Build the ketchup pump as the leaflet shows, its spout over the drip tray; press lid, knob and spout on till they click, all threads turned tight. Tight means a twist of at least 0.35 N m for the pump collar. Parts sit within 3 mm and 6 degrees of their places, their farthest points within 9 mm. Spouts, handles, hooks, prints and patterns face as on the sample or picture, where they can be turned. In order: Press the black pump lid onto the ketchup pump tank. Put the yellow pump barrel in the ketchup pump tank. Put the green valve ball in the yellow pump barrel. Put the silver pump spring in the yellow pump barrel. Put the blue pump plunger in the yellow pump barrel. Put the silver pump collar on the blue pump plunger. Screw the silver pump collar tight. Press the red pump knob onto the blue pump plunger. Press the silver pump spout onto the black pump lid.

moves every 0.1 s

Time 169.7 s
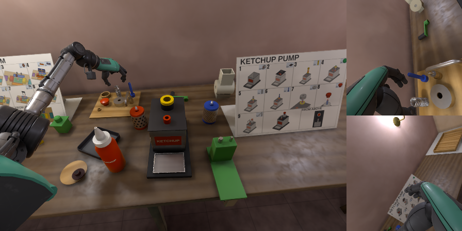C545 R597484292441537572581526553096t515488623i521606624m504606625r487607622l472604602e624534204 L427601413485594531415504447052t515487625i524420625m507420625r490460566l478461560e412564304 E522539

L493507509
L498503503
hold
hold
L500499500
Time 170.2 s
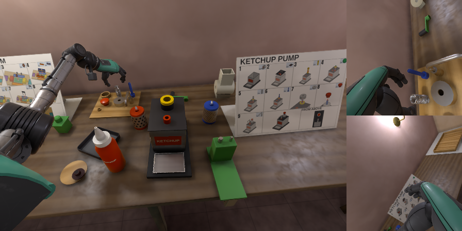C545 R597484292441537572581526553096t515488623i521606624m504606625r487607622l472604602e624534204 L426602415483594531416503446052t515487625i524420625m507420625r490460566l478461560e414563306 E522539

hold
hold
L500499500
hold
L500499500
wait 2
L498505501t500495500i500503500m500503500
L496512503500499500500t500494500i500505500m500505500
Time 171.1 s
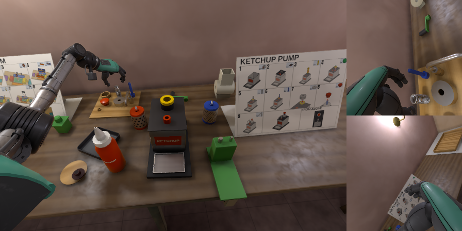C545 R597484292441537572581526553096t515488623i521606624m504606625r487607622l472604602e624534204 L426603415483593531416503446051t515486625i524420625m507420625r490460566l478461560e414563306 E522539

L495518504t500494500m500505500
L495520505500500500500t500495500i500505500m500505500
L496518505t500495500i500505500m500505500
L497515505t500496500i500505500m500505500
